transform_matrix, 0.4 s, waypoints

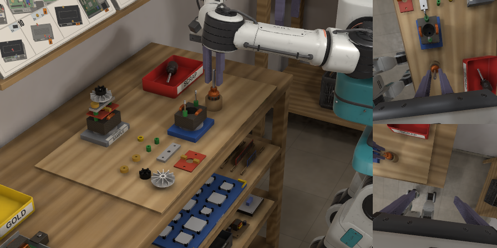R 355 -153 205, 0 0 -100, 0 -100 0, 128. L 479 98 102, 0 0 -100, 100 -4 0, 24. Base. Camera -198 1517 955, 40 -74 -54, -89 -46 -3
right matrix: 1.000 -0.001 0.000 0.355 -0.001 -1.000 0.000 -0.153 0.000 0.000 -1.000 0.205; gripper: 0.128
left matrix: 0.043 0.999 0.000 0.479 0.999 -0.043 -0.001 0.098 -0.001 0.000 -1.000 0.102; gripper: 0.024
base: 0.000 0.000 0.000

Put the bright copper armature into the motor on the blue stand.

left matrix: 0.043 0.999 0.001 0.479 0.999 -0.043 -0.001 0.098 -0.001 0.001 -1.000 0.101; gripper: 0.000
